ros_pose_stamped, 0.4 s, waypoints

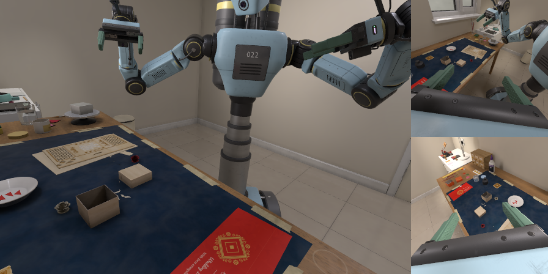R 328 -442 346, 82 24 -52, 30 -95 3, 100. L 448 82 360, -22 -90 -36, -96 28 -10, 110. Camera 1006 -174 332, -93 1 -36, -2 100 6
right_pose: {position: {x: 0.3283, y: -0.4417, z: 0.3456}, orientation: {x: -0.861, y: -0.140, z: -0.485, w: 0.058}}
right_gripper: {position: 0.0997}
left_pose: {position: {x: 0.4478, y: 0.0818, z: 0.3603}, orientation: {x: 0.473, y: -0.677, z: 0.373, w: 0.423}}
left_gripper: {position: 0.1100}

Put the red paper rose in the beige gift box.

right_pose: {position: {x: 0.3568, y: -0.4281, z: 0.2549}, orientation: {x: -0.911, y: -0.054, z: -0.409, w: 0.029}}
right_gripper: {position: 0.0786}
left_pose: {position: {x: 0.4477, y: 0.0818, z: 0.3604}, orientation: {x: 0.473, y: -0.677, z: 0.373, w: 0.423}}
